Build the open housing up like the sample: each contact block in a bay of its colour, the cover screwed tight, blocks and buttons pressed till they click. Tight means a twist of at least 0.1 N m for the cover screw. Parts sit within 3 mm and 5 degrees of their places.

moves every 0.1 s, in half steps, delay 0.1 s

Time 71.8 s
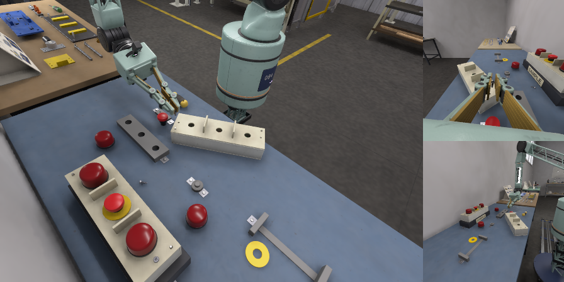C548 R478608386566530431426510434009e428465447

R507532508480516500500
R503524502
R502514501499500502500
hold
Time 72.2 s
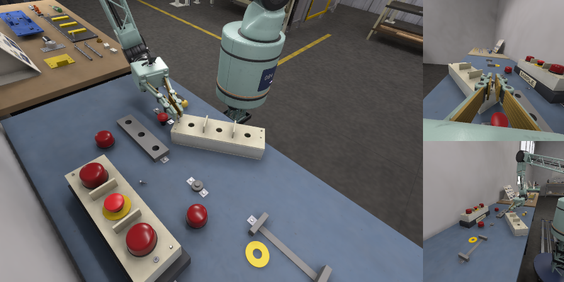C548 R480615388557517419418500442009e417484452

hold
hold
hold
hold
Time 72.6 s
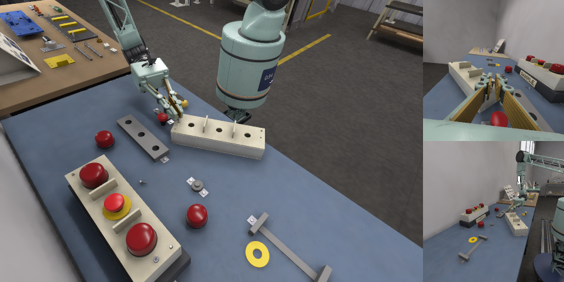C548 R480616388557518420419499442009e417483452

R500502503
hold
R499504502
R499508502501500498500
R499510502
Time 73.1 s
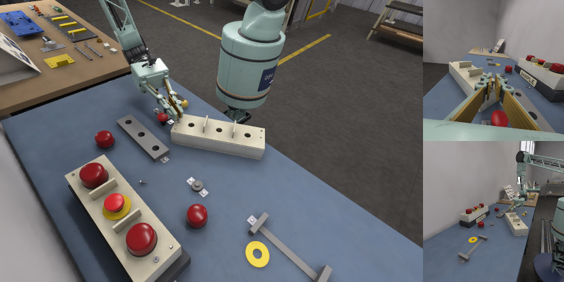C548 R480617389557518420419500442009e417484452

R500510500
R500512500
R500512500
R500512500
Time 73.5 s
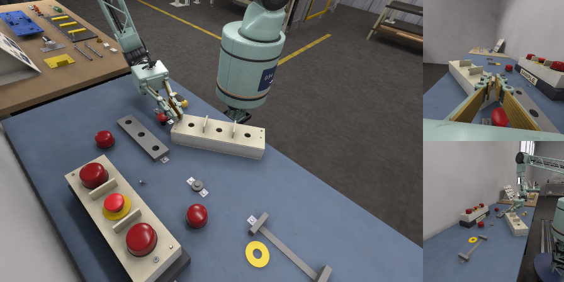C548 R480619389557517420419500442009e416487452

R500508500
R500504500
hold
hold
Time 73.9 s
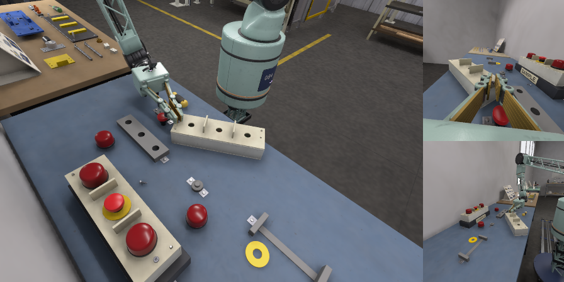C548 R480620389557517420418500442010e415488452

R499502502500500500515
hold
hold
hold
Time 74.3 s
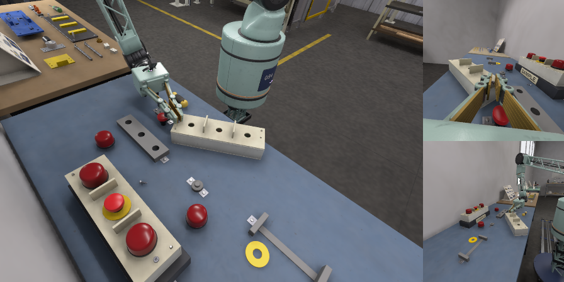C548 R480620389557517420419500442013e415489452

hold
hold
R500496500
R500488500
R500476497502498504500
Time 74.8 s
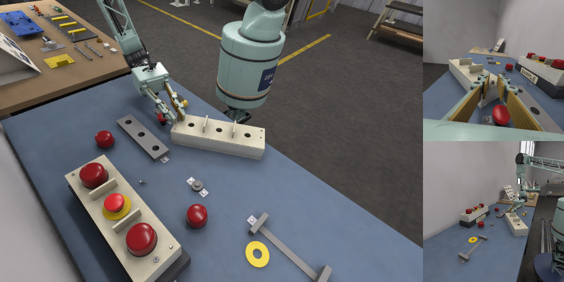C548 R480620389557517420418500442025e416487452

R499460494508494513500
R498450486512488521500
R496454472516482526500
R491462461518480530500
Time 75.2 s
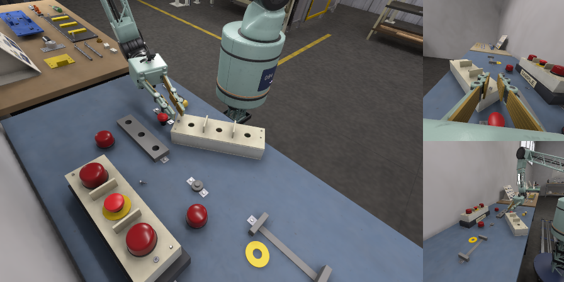C548 R479611387559528424422495437025e427465448

R488468449520478534500
R484472437521478540492
R482482423524476542500
R480490419524476545500
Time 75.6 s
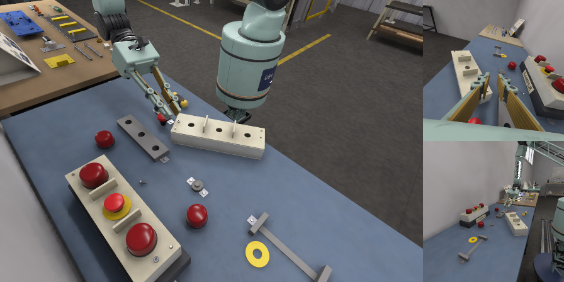C548 R476605375560554441437487424024e451441435

R476500414524478545500
R476506414523478544500
R478516412521478545500
R478526415523478546500
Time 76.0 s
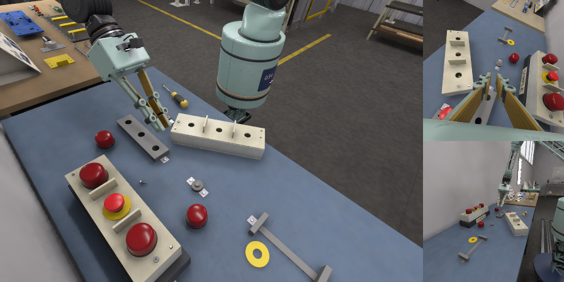C548 R471605357549579463457485411017e472431419

R479534420521478545500
R480542426520478544500
R484552437519480541500
R489562447518482540500
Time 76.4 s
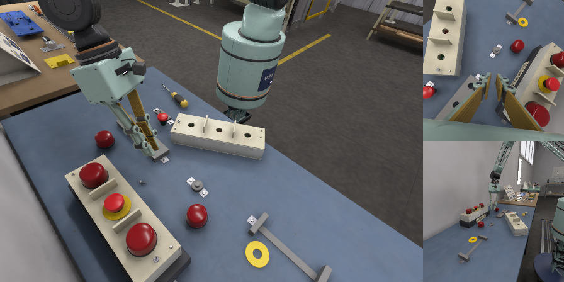C548 R466612340527595484478490403017e486435402

R489568460517484537500
R492572474514486532500
R496568485510488527500
R500548497506492519500
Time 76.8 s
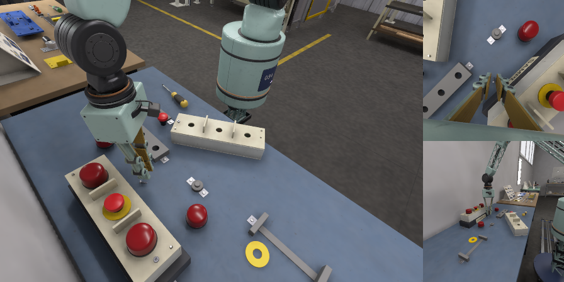C548 R464627332507600498492499400017e494445387

R500526503
hold
R500506503
hold
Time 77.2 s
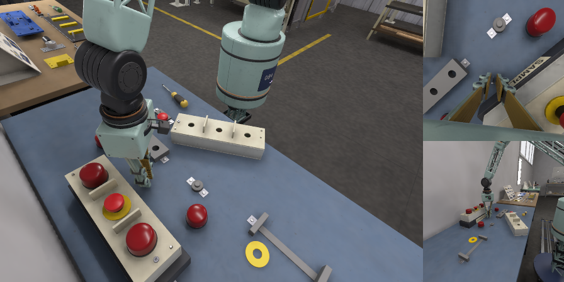C548 R464631332501600500494500400017e495446385

hold
hold
hold
hold
R500504500
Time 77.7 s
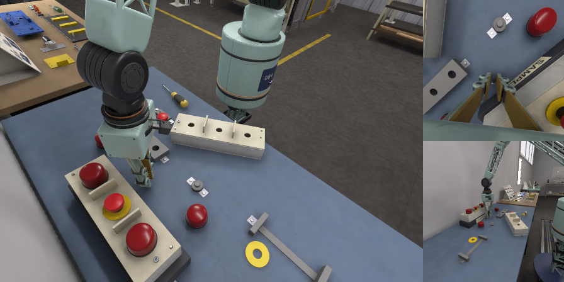C548 R464632332500600500494500400017e495446385

R500508500502498501500
R500512500502496501500
R500512500500494500500
R500510500
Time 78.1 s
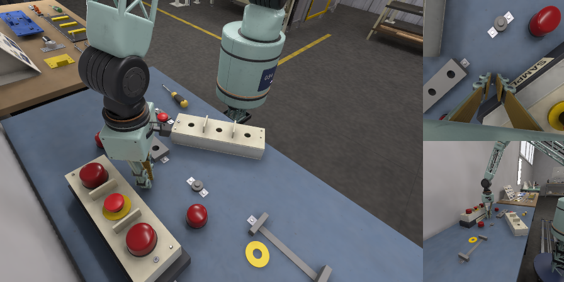C548 R464634332500600501497501400017e495448384

R502510501500498500500
R502506501500498500500
hold
hold
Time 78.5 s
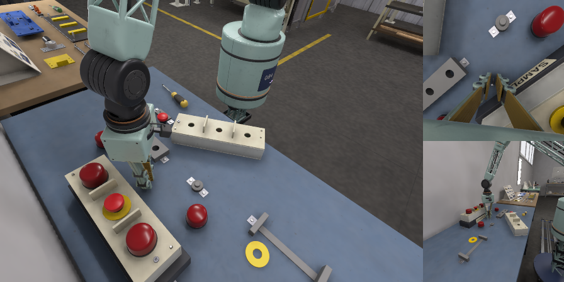C548 R464635332500600500498500400017e494448384

hold
R500504500500500500492
R500504500500500500492
R500504500500500500492
R500504500500500500487
hold
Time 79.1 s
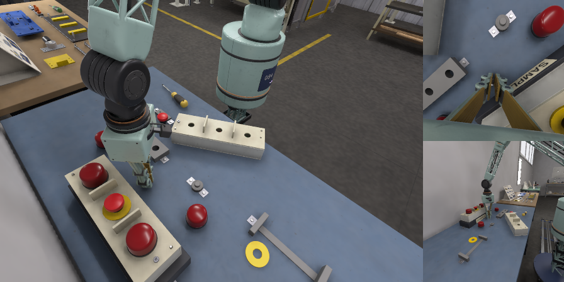C548 R464635332500600500498500400004e494449384

hold
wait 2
R502492501
R506482502500504500500
R524480505500512500500
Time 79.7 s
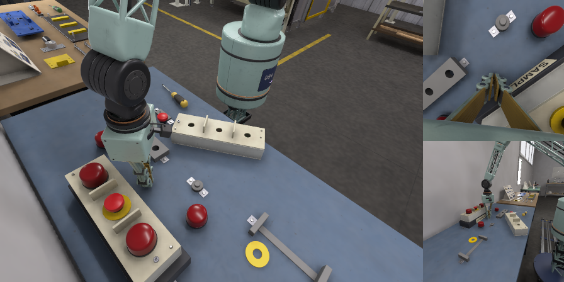C548 R464634332500600500498500400003e495448384

R539488508502520501500
R539504508502520501500
R526518504503514500500
R513520502
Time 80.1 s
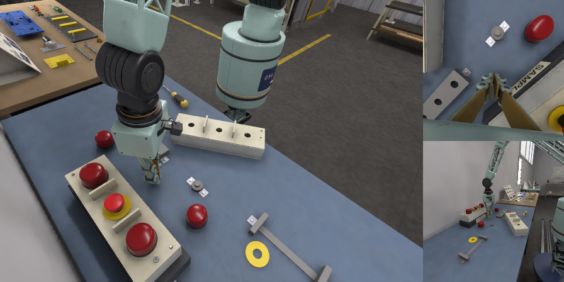C548 R471633333499600500485500401003e500445383

R504510501
R500502500
R498500499498502499500
hold
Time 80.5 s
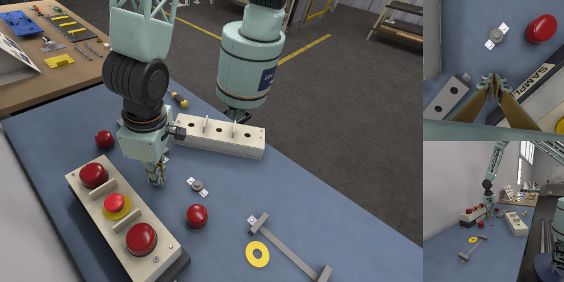C548 R472635333500600501483501401003e499447383

hold
R500502500499500502514
hold
hold
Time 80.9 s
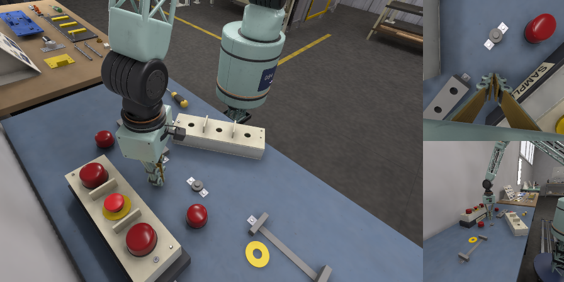C548 R472635333500600500482500402003e499446383

R500500500
hold
hold
R500502500
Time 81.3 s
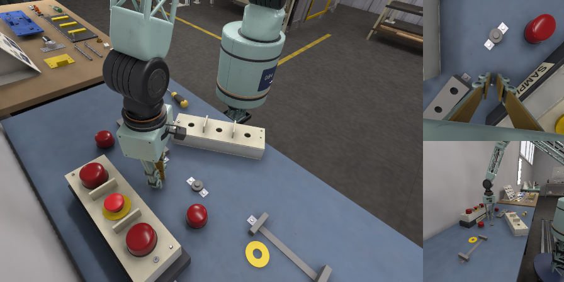C548 R472634333499600500482500402020e499446383

R500494500
R500486500500496500500
R500478500500482500500
R499478502500466500500
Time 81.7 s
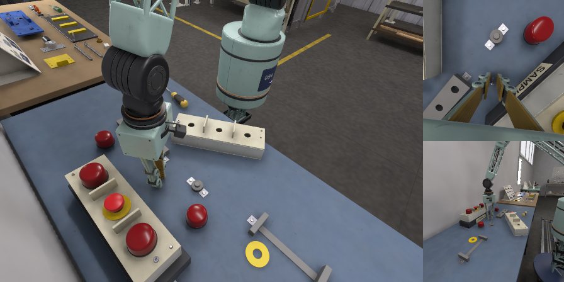C548 R472632333499600500488500401020e500444384

R497482500500448500500
R496484499500434500500
R496488499500428500500
R494492501500428500500
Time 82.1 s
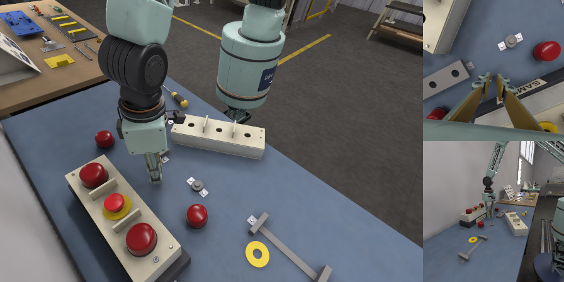C548 R472628334499600499534500406020e500441386

R492494501502428501500
R492494501502428501505
R493494502500428500500
R492496501500430500500
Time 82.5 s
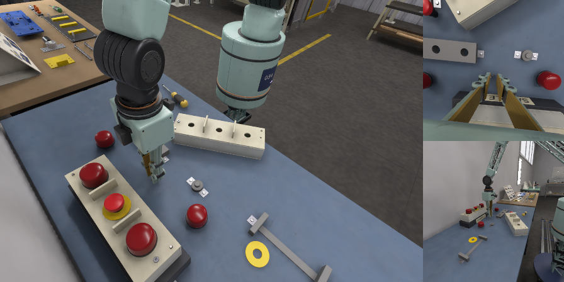C548 R470627334499600499579500438020e500441387

R492498501500430500500
R492500501502430501500
R492500501502428501500
R492500501500428500500
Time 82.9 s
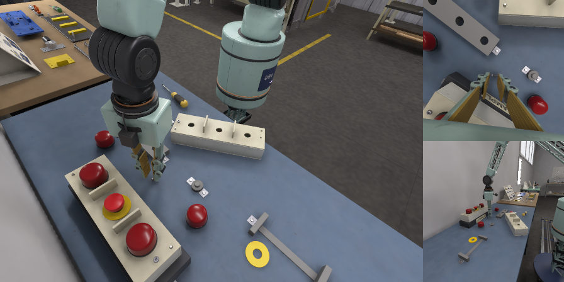C548 R468626334499600499598501481025e499441388

R493502502500428500500
R493502502502428501500
R494504501502428501500
R492504501500428500500
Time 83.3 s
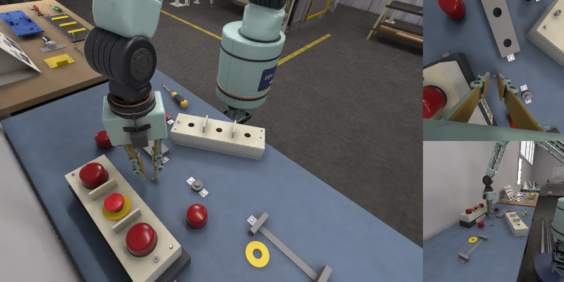C548 R467627334499600500593501536025e498441388

R492504501500428500500
R493506500500430500500
R496506499500430500500
R494508501502430501500
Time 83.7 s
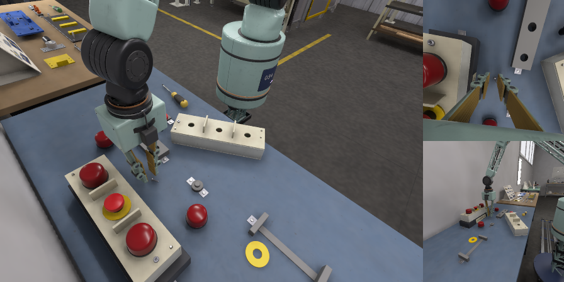C548 R465628335500600500556500583025e496443388

R496508502502436501500
R497510500500446500500
R498510499500466500500
R500510500500484500500
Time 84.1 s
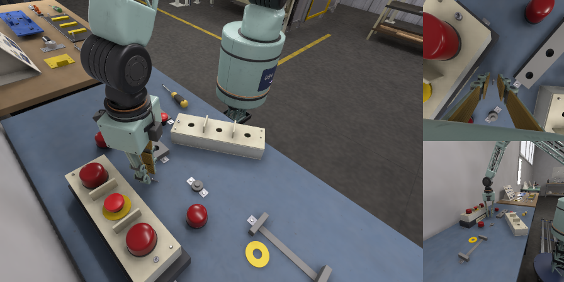C548 R464630335500600500521500598025e496444387

hold
hold
R500500500
hold
hold
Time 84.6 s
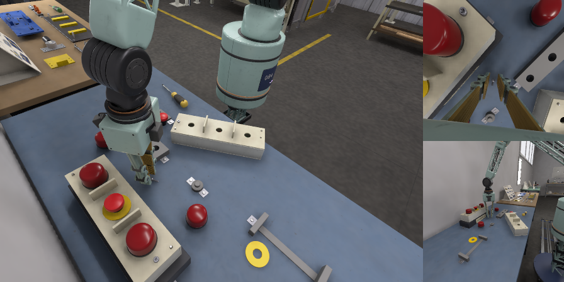C548 R465631335500600500517500599025e495445386

hold
R500504500500502500500
R499508502
R500512503500504500500
R500512503500506500500
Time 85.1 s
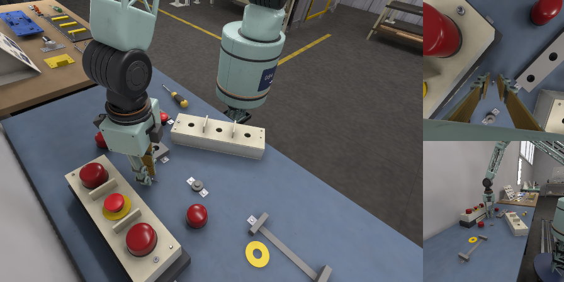C548 R464632335500600500518500598025e495445386

R500512503
R499508502500504500500
R500504500
hold
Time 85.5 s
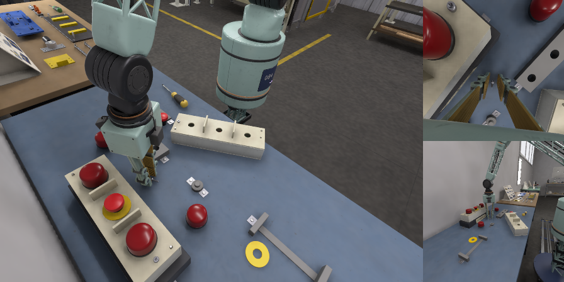C548 R465634335500600500522500598025e494447385

R500502500500500500475
hold
hold
hold
hold
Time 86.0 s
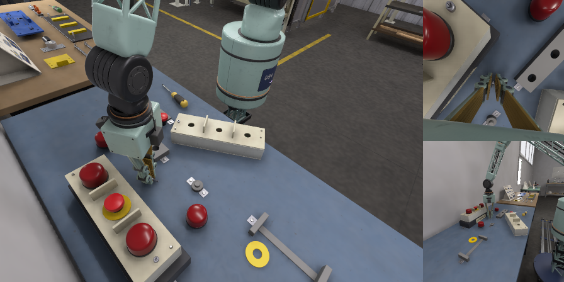C548 R465635335500600500522500598010e494447385

hold
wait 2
R500484500499498502500
R502468501499498504500
R511444505501498513500
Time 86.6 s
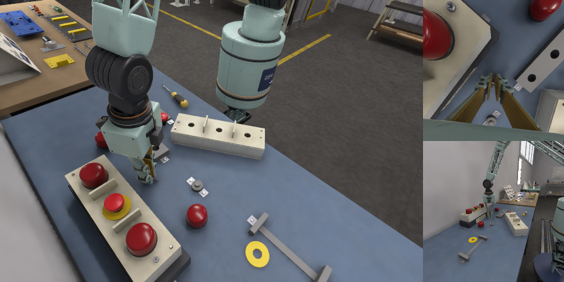C548 R464632335499600500521500598009e496444387

R521432508504498522500
R535430513504496528500
R543440516504496528500
R549452521506496526500
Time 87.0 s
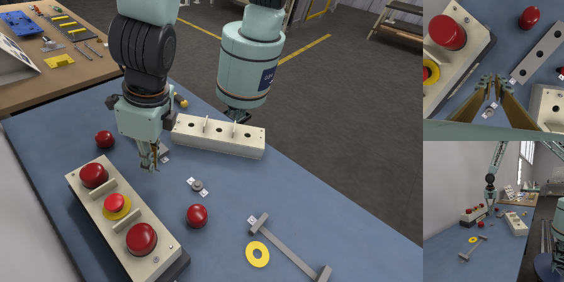C548 R470619338484599499519504598009e511431391

R555456523506496526500
R561462525506496526500
R566466526506496526500
R572470530506496529500
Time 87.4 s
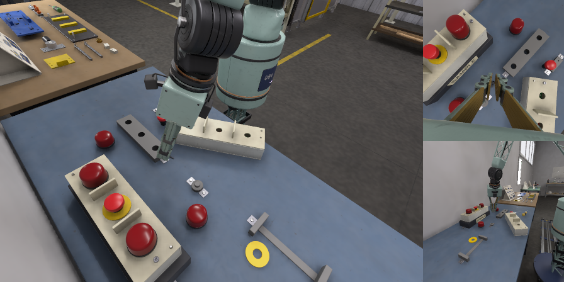C548 R482609343466594500514505599009e529423392

R582472533505496531500
R587476534504496532500
R584482534505496531500
R583486536505496531500
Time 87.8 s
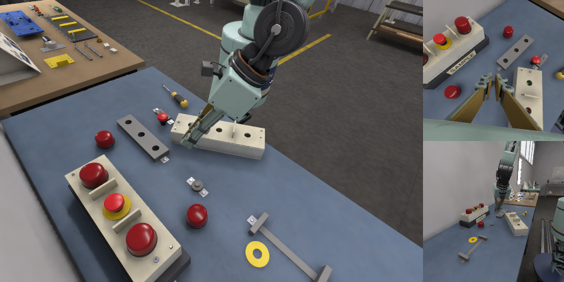C548 R500604350447584499509507599009e552421390

R583490536504498528500
R584494534503496530500
R584498534506496529500
R582500533505498531500
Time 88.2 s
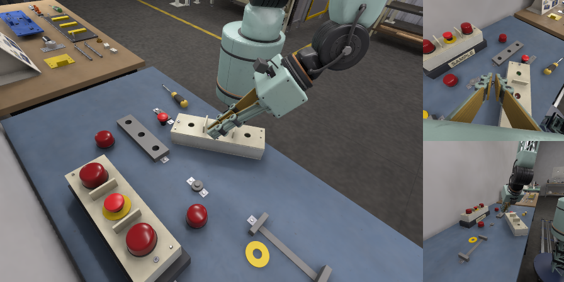C548 R518601357430572498504507600009e577427385

R581504534505498531500
R581508534503496530500
R583512536504498532500
R584516534504498532500
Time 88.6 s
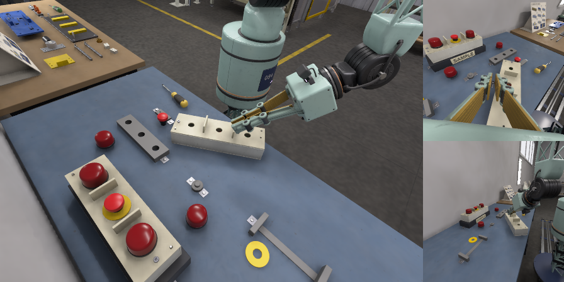C548 R533602363418557496500506600009e598436381

R579522531504496535500
R572530530504496535500
R567538527504496535500
R549542521502496534500
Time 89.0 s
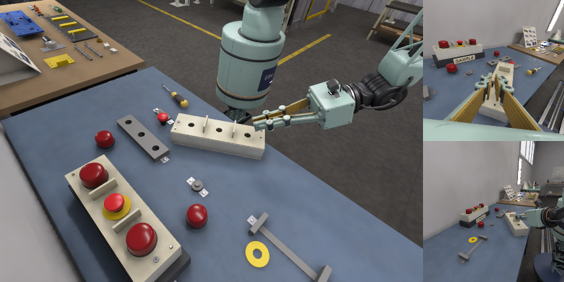C548 R552607371406533494494503600009e635464376

R529546514502496528500
R511536505501496516500
R503522502
hold
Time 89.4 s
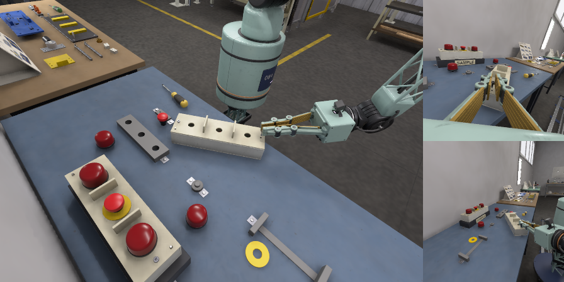C548 R558615373402516492492500600009e646484372

hold
hold
hold
hold
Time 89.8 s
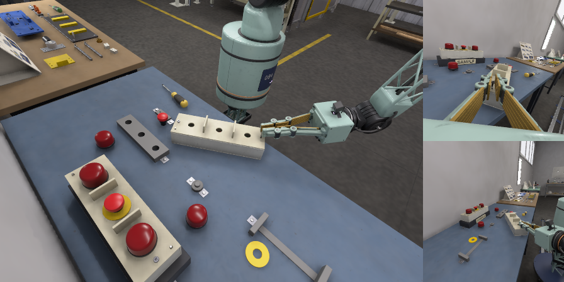C548 R558616373402518492491500600009e646483373

R500502500
hold
R500502500
R502506501
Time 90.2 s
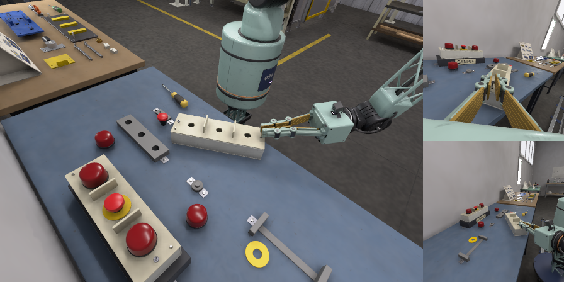C548 R558616373402518492492500600009e646483372

R500510500
R500512500
R500512500
R500510500
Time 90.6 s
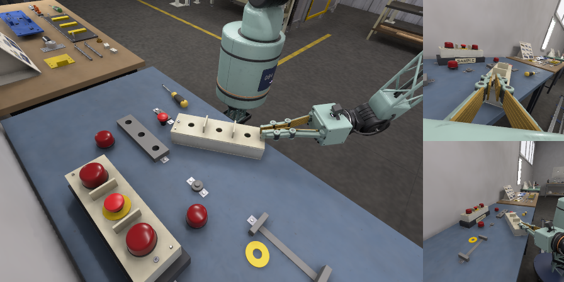C548 R558618373402517492492500600009e646486372

R500510500
R499508502
R500506500
hold
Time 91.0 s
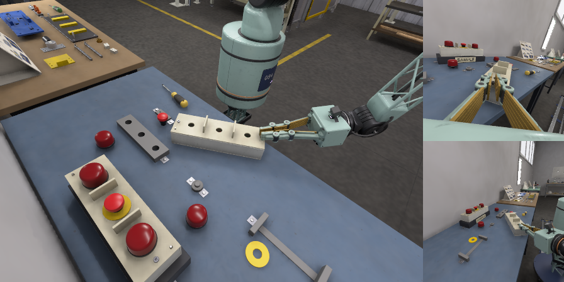C548 R558620373402517492492500600009e647488371

R500502500
hold
hold
R500500500
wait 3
R500500500500500500516
hold
hold
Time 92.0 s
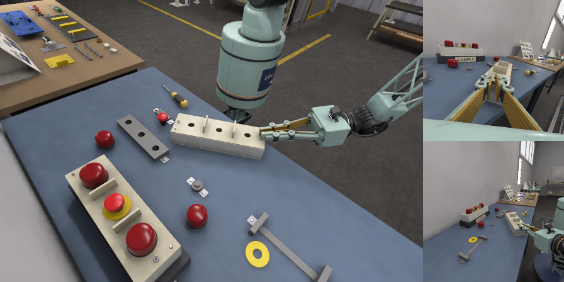C548 R558620373402517492492500600009e647488371

hold
hold
hold
R500498500
R500490500
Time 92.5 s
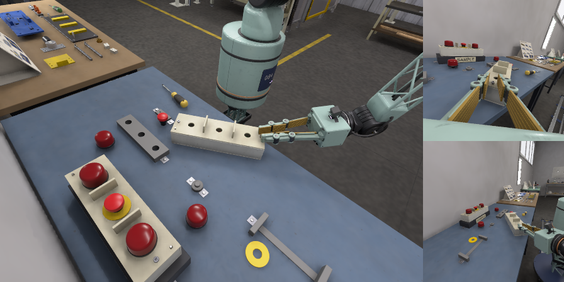C548 R558620373402517492492500600026e647488371

R499476502
R499450502
R500436500
R500442500
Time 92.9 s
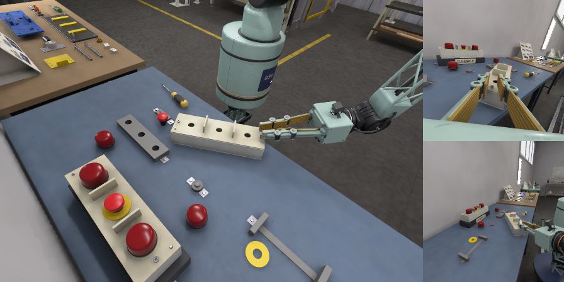C548 R558612373402518491491500600026e645477375

R500460500
R500482500
hold
hold
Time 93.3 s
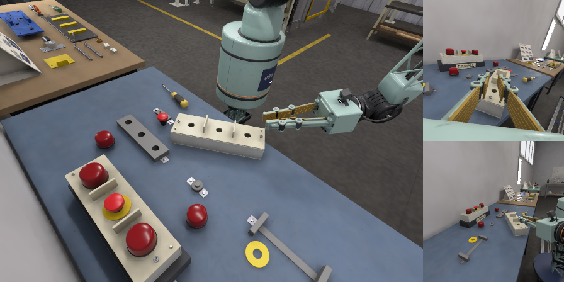C548 R558605374402518491491500600026e643472377

hold
R500500500 B499500500
B495500500
B488500500
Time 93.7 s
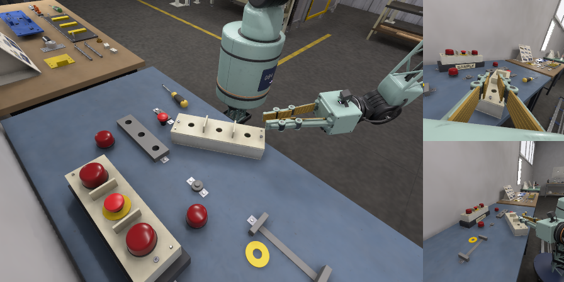C548 R558605374402517492492500600026e643472377

B480500500
B472500500
B466500501
B460500501
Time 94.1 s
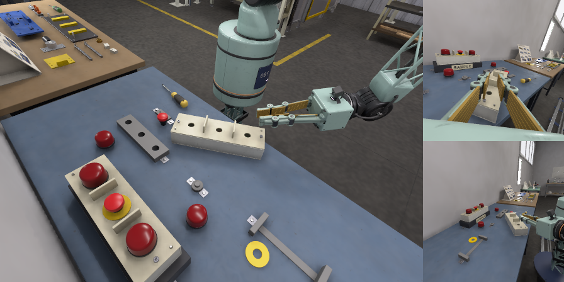C548 R552605379402517492492500600026e638473382

B454499501
B448499501
B444501501
B440501501
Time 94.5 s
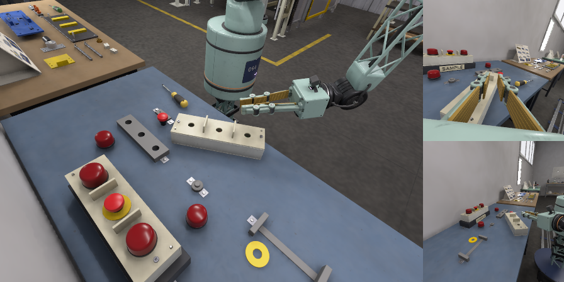C548 R536605395402517492491500600026e620473400

B437499500
B435500500
B433501501
B432500502
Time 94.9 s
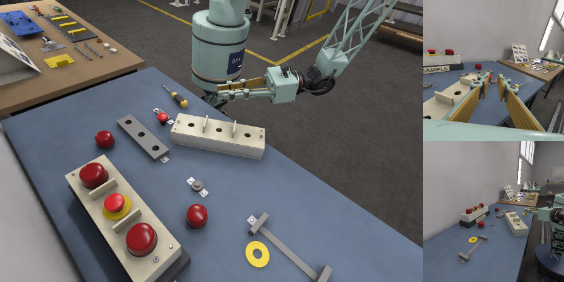C548 R519606411402517491491500600026e605473414

B433500501
B433500500
B435500501
B437501501
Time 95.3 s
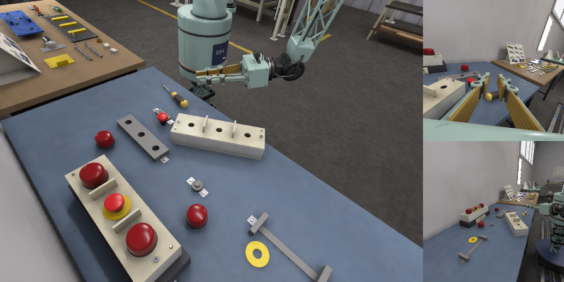C548 R495605434402517491491500600026e579473440

B440500501
B444500501
B449501501
B454500501
